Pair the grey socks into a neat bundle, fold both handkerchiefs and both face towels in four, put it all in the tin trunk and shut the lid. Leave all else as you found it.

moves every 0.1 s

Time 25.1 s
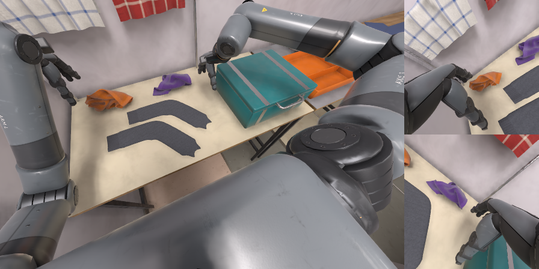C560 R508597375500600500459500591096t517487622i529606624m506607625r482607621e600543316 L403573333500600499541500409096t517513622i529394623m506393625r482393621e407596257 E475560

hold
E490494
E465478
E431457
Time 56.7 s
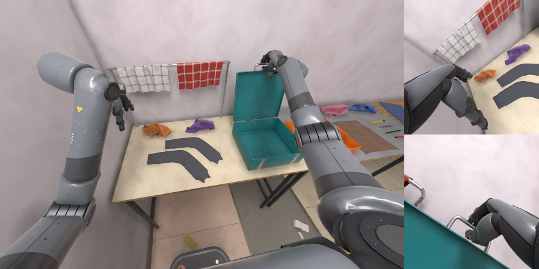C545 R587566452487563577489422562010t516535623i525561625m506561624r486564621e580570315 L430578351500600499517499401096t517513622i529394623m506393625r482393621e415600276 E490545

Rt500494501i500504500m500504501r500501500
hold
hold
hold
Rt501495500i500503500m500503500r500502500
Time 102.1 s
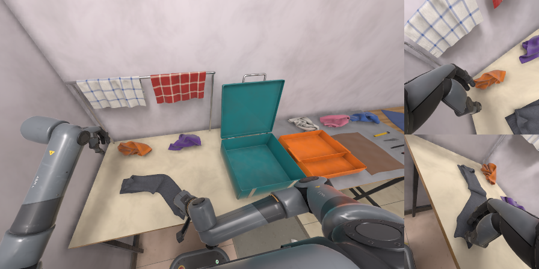C545 R480666299500600500432500573019t517530623i525564624m506565624r486566621e586604291 L395613345500600500519500402040t517482624i526425625m506425625r485425621e398608243 E490545

R499504500
hold
R500501500
hold
Rm500501501
Rt500502500i500499500m500499500r500498500
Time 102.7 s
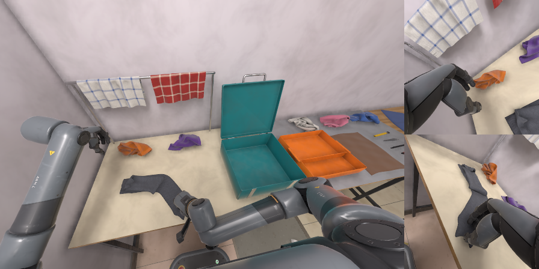C545 R480668299500600500432500573022t517527623i525565624m506566624r486566621e586604290 L395613345500600500519500402040t517482624i526425625m506425625r485425621e398608243 E490545

Rt500505500i500498500r501494500
Rt501510498i500495499m500498499
Rt501513496i499493498m500496499r500496500
Rt501511496i499493498m500496499r500497500
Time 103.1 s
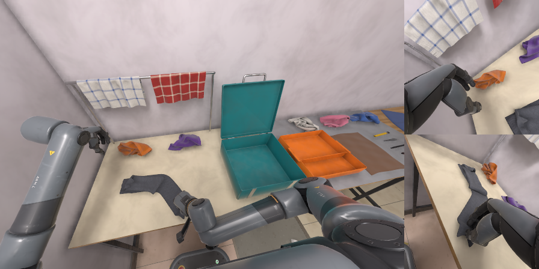C545 R480668298500600500432500573006t518539621i525559623m506562623r486560621e586604290 L395613345500600500519500402040t517482624i526425625m506425625r485425621e399608243 E490545

hold
Rm500498500
Rt500503500i500498500r500499500
Ri500497500m500498500r500499500
Rt500504500r500498500
Rt501505499i500495499m500497500r500497500
hold
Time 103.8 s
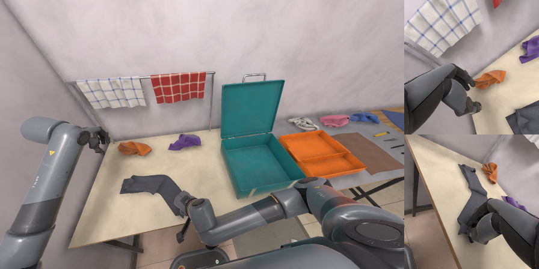C545 R480668298500600500432500573000t518543620i524557624m506558623r487557621e586604290 L395613345500600500519500402040t517482624i526425625m506425625r485425621e399608243 E490545

Rt501506498i500494498m500497499r500498500
Rr500498500
Rm500498500
Ri499494498
Rt501506498
Ri499493498r500499500
Rt501507498
Rm500498499
Rr500499500
Ri499492497
Rt501507497
R500499500
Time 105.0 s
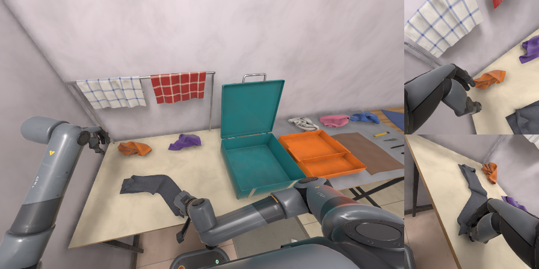C545 R480668298500600500432500573000t517544621i524557624m506555623r487553621e586604290 L395613345500600500519500402040t517482624i526425625m506425625r485425621e399608243 E490545

R498493501
R496486502500499501500
R491478503501497501500
R488475505501495501500
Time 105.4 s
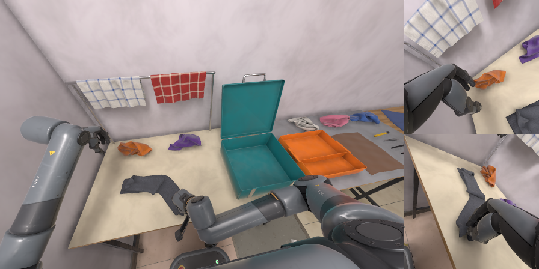C545 R478662299499600500431499572000t516544621i524556624m506555623r487553621e585603292 L395613345500600500519500402040t517482624i526425625m506425625r485425621e398608243 E490545

R486476506501495501500
R485479506501495501500e490492515
R486481506501495501500
R486482506501495501500
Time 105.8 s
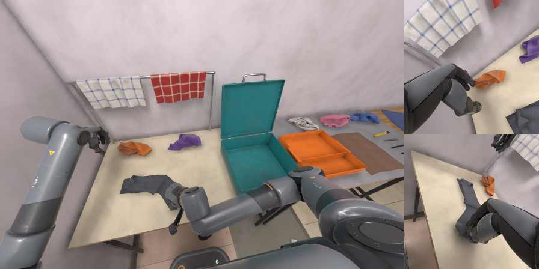C545 R472653302498600502425497567000t516544621i524556624m506555623r487553621e582600298 L395613345500600500519500402040t517482624i526425625m506425625r485425621e399608243 E490545

R484483506501495501500
R482484507501494501500
R481484508501494501500
R481484508501494502500
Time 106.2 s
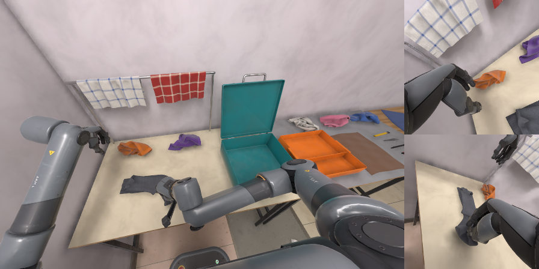C545 R465646305496600503420495560000t516544621i524556624m506555623r487553621e576597303 L395613345500600500519500402040t517482624i526425625m506425625r485425621e398608243 E490545

R481487508501493502500
R481489508501493502500
R480490508501493502500e486489512
R480490509501493502500e485489512
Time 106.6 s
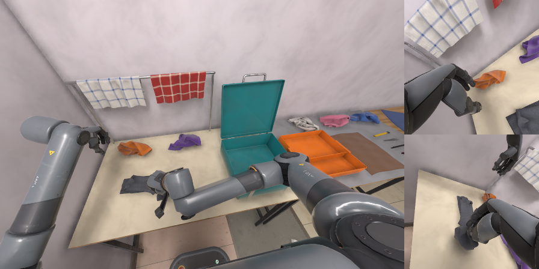C545 R456641309493600504415492551000t516544621i524556624m506555623r487553621e570593307 L395613345500600500519500402040t517482624i526425625m506425625r485425621e398608243 E490545

R480492509501493502500
R480495508500493502500
R480496508501493502500
R480496509501493502500
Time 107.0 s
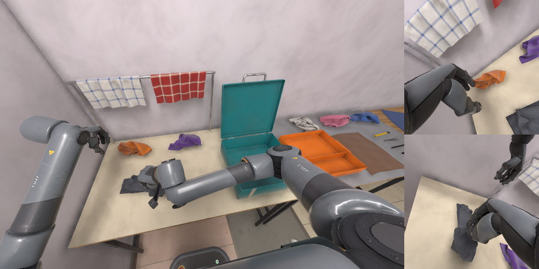C545 R447638312490599504410490542000t516544621i524556624m506555623r487553621e564590311 L395613345500600500519500402040t517482624i526425625m506425625r485425621e398608243 E490545

R480498509501493502500
R480501509501493502500
R480502508501493502500
R480502508500494502500
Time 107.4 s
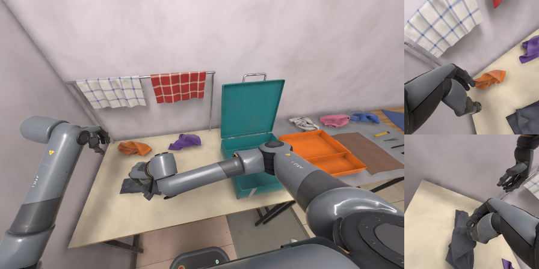C545 R438638316488599504406487532000t516544621i524556624m506555623r487553621e558588313 L395613345500600500519500402040t517482624i526425625m506425625r485425621e398608243 E490545

R481504508500494502500
R481506508501493502500
R482507508501494502500
R482507508501494502500
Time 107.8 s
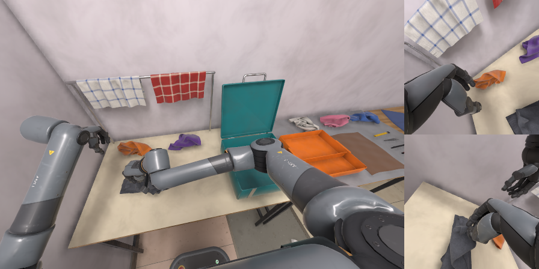C545 R430640320485599503404484523000t516544621i524556624m506555623r487553621e550586314 L395613345500600500519500402040t517482624i526425625m506425625r485425621e398608243 E490545

R483509508500494502500
R484511507500494502500
R485511507501495501500
R485511506501495501500
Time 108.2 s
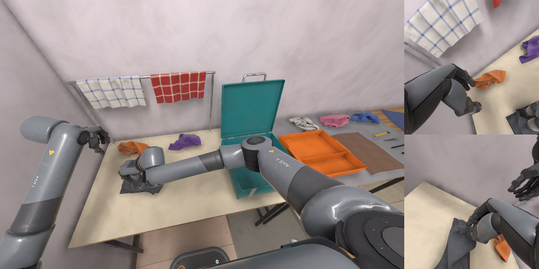C545 R423645323483598502403482514000t516544621i524556624m506555623r487553621e543584314 L395613345500600500519500402040t517482624i526425625m506425625r485425621e398608243 E490545

R486513506500495502500e482493499
R487515506500496502500
R487515506500496501500
R488517504500496501500
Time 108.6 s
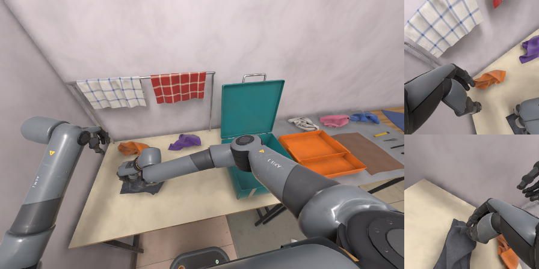C545 R417651325481598501402481508000t516544621i524556624m506555623r487553621e534582313 L395613345500600500519500402040t517482624i526425625m506425625r485425621e399608243 E490545

R488522505500496501500
R489526505500496501500
R492516504
R497505501
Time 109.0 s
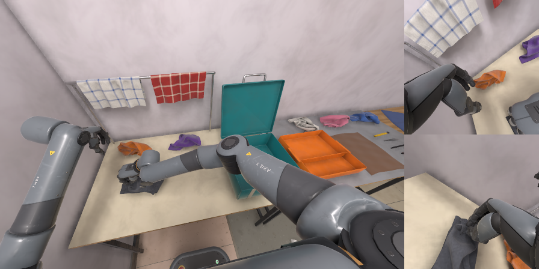C545 R412660327479598500402479502000t516544621i524556624m506555623r487553621e525580310 L395613345500600500519500402040t517482624i526425625m506425625r485425621e399608243 E490545

hold
hold
hold
R500500500
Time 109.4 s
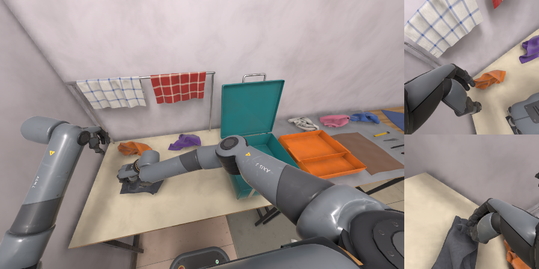C545 R412660327479598500402479502000t516544621i524556624m506555623r487553621e525581310 L395613345500600500519500402040t517482624i526425625m506425625r485425621e398608243 E490545

hold
hold
hold
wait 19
R497501499500500502500
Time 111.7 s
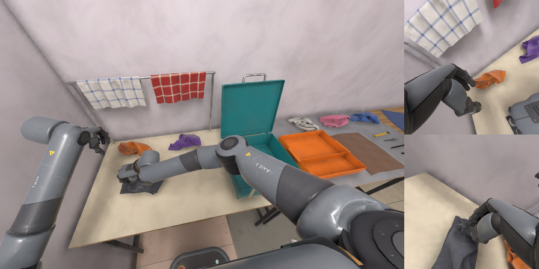C545 R412660327479598500402479503000t516544621i524556624m506555623r487553621e525581310 L395613345500600500519500402040t517482624i526425625m506425625r485425621e399608243 E490545

R493502499500500504500
R491502499500500505500
R492503498500500505500
R492503499501500505500
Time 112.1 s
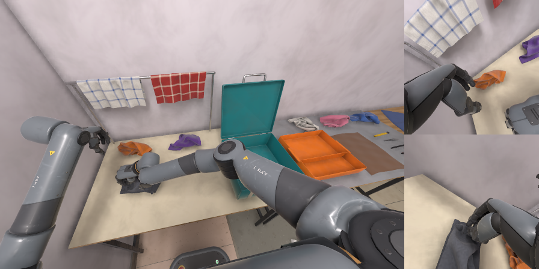C545 R408661327472596500404472503000t516544621i524556624m506555623r487553621e523583308 L395613345500600500519500402040t517482624i526425625m506425625r485425621e399608243 E490545

R492502499501500505500t502505499i500494498m500499500
R494501499t502502500i500495499
R497501499t501501500i500496499m500500501
R498499500t501499500i500498499m500501500r500502500e498500499
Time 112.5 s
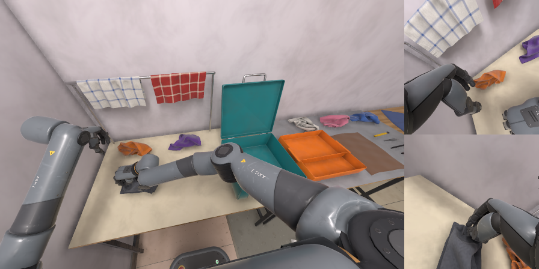C545 R406662326469595501405469502000t516543621i524556624m506555624r487553621e521584306 L395613345500600500519500402040t517482624i526425625m506425625r485425621e399608243 E490545

R498499500t501494501i500502500m500503501r500505500e499502499
Rt500489502i501507501m500507501r499508500e498501499
R498500500t500492502i500505501m500504501e498500498
R498499500t500491501i501507500m500507500r499508500e498501498
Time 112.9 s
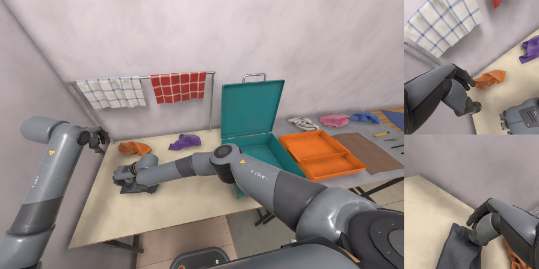C545 R405661326469595501405469502011t517534623i525561625m506561625r486560621e521584306 L395613345500600500519500402040t517482624i526425625m506425625r485425621e399608243 E490545

R498500499t500496500i500502500m500502500r500503500e499502498
R499500500t500493500i501506500m500506500r499506500e498501499
R498499500t500497500i500502500m500502500r500502500e498500499
R498499500t500494500i501506500m500506500r499506500e497499499
